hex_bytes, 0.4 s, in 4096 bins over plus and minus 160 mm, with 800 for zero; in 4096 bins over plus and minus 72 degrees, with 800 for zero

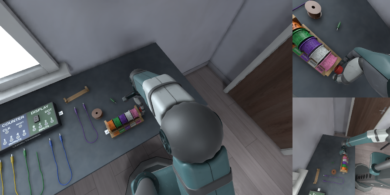R -27 682 280, 29 81 -51, -40 59 70, 22, tips 16 21 124, 15 73 125, 7 43 74. Base. Head 72 63. Camera 735, 0 89 45, 100 0 0

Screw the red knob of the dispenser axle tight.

8027E58093F77B5881C56800800800800800800800800800800800800800800
